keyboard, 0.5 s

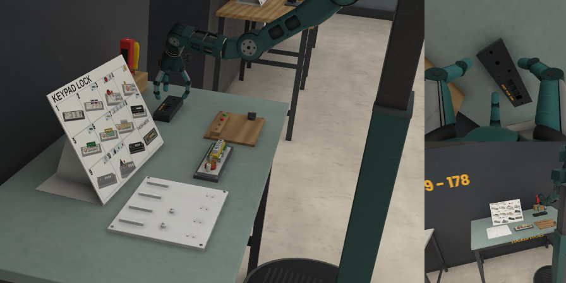R -94 690 1975, 0 100 0, 32 0 -95, 93, tips 0 -55 153, 47 27 153, -47 27 153. Base. Camera 744, 4 40 91, 100 -9 0

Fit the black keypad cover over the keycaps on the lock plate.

> d2 f20 w4
